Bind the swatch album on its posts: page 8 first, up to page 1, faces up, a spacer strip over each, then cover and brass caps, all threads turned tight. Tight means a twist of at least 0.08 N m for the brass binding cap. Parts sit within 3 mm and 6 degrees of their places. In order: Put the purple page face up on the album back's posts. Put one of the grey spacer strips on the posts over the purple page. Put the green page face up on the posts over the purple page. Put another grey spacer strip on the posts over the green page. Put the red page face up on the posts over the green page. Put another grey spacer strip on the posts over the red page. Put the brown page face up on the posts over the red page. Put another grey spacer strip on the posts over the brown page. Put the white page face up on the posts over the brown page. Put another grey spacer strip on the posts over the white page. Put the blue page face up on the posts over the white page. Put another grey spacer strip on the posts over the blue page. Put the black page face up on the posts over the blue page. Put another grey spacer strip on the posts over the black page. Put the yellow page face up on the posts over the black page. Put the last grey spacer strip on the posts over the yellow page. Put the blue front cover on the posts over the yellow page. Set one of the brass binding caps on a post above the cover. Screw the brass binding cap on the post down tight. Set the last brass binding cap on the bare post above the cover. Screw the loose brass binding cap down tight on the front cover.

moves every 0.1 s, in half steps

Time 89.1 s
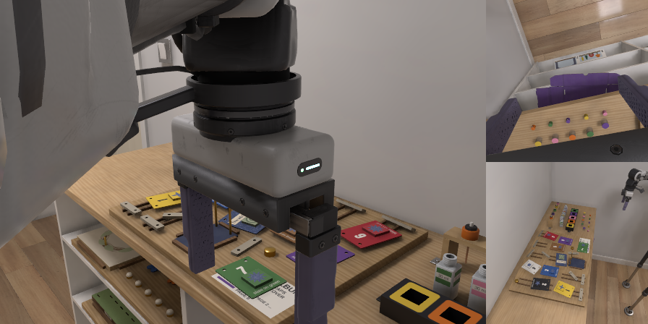C518 R501548318500600501437500578110e475506232

hold
B501501500
B503505500
B507510500
B510516501
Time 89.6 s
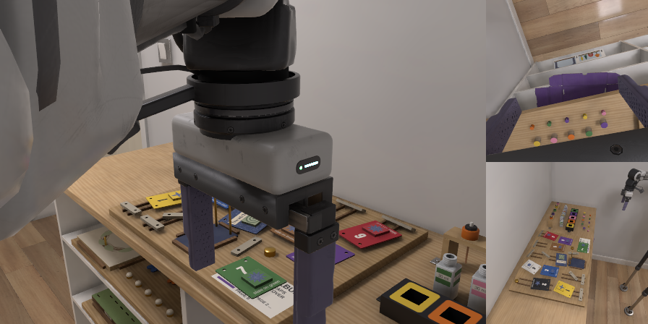C518 R501548320500600501437499578110e475506234

B514522501
B517527501
B520531501
B522534501
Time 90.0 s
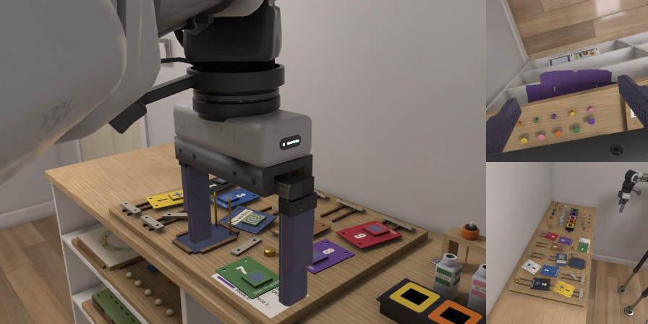C518 R500548333500600501437499577110e474506246

B525537501
B527540501
B528543501
B529545501
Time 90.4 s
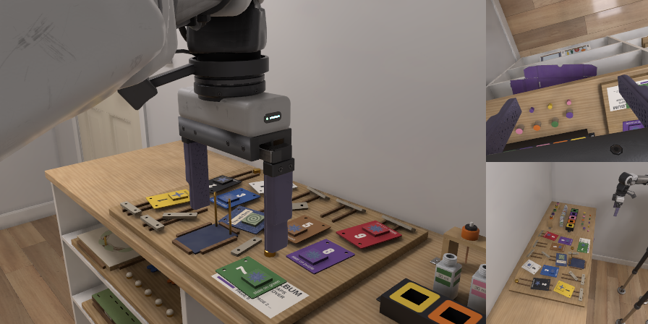C518 R498549352500600501436499577110e472506266

B530547502
B530547502
B530546502
B529545501
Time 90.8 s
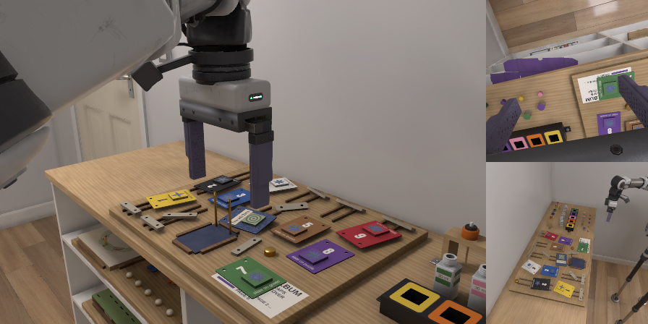C518 R494549375500600501436500577110e469506288

B528544501
B527542501
B525539501
B523536501
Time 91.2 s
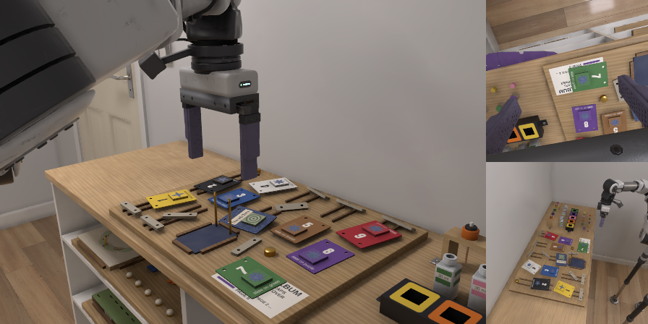C518 R492548395500600500436500577110e467506309

B521532501
B518527501
B515523501
B511518501
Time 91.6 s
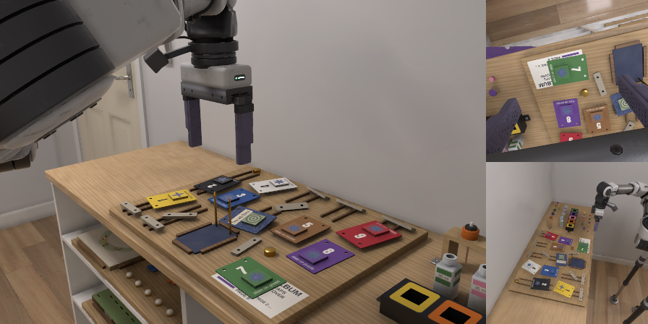C518 R490549409500600500436500577110e465506323

B508513501
B505507500
hold
hold
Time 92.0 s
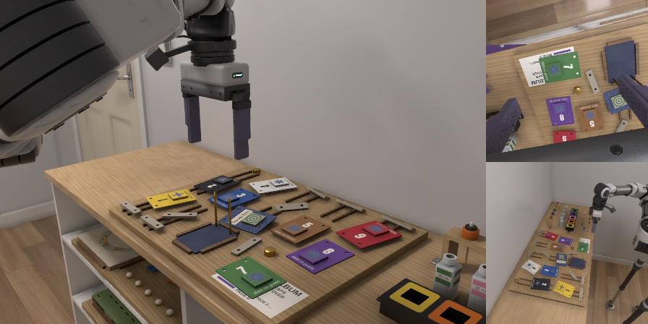C518 R489549414500600500436500577110e465506327

hold
hold
hold
hold
hold
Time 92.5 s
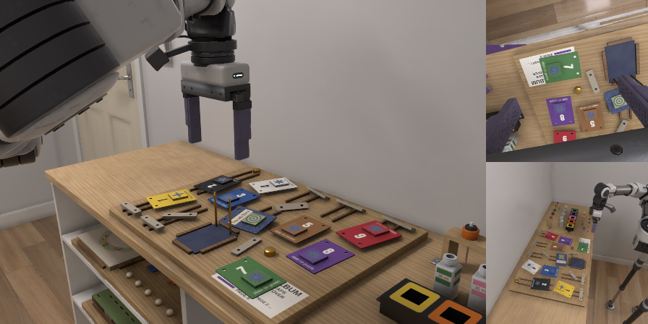C518 R489548413500600501436500577110e465506327

R506504502500506500500
R514510506500518500500
R534526513500540500500
R552546521500562500500
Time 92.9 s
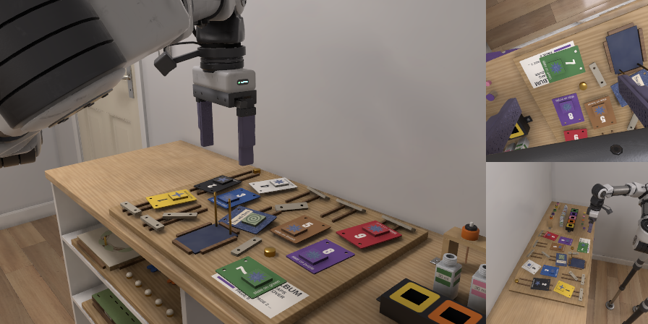C518 R494552415500600501451499587110e466505328

R565572527500580500500
R571592529500590500460e549522533
R575606531500594498460e557542535
R577614531500594498460
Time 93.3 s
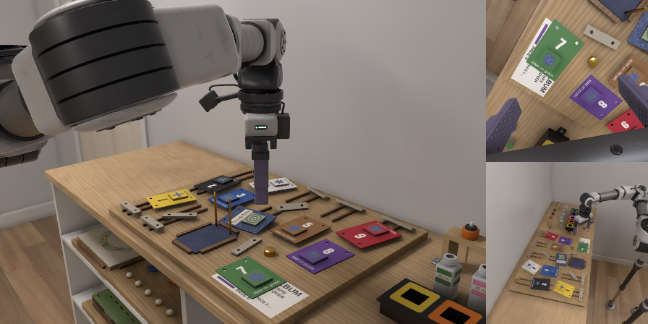C518 R508571421500600500511500599109e475508335

R577614531500594498500
R575606531500594498460
R571588531500588498463
R563568527500578498500
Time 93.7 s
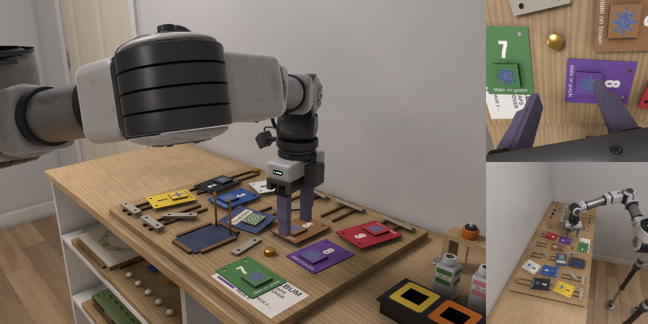C518 R523591427500600499567501574052e486515344

R544542519502554498500
R524522510502530500500
R510506504502512500500
hold
